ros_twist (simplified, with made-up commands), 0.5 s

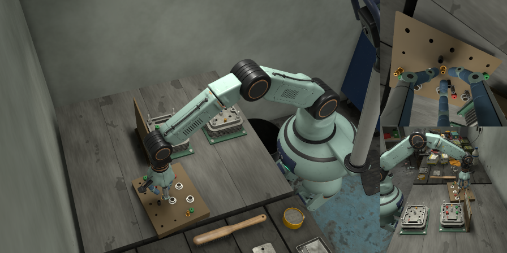R 592 72 69, -1 0 -100, 0 -100 0, 22, tips 0 -19 146, 16 10 147, -16 9 146. Base. Camera 791 885 1287, -24 -64 -73, -94 34 1

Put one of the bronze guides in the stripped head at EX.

twist: {linear: {x: -0.003, y: 0.000, z: -0.037}, angular: {x: 0.00, y: 0.00, z: 0.00}}
gripper: {position: 0.022}
thumb: {thumb_x: 0.000, thumb_y: 0.000, thumb_z: 0.000}
index: {index_x: 0.000, index_y: 0.000, index_z: 0.000}
middle: {middle_x: 0.000, middle_y: 0.000, middle_z: 0.000}
cmd_vel: {linear: {x: 0.000, y: 0.000}, angular: {z: 0.000}}
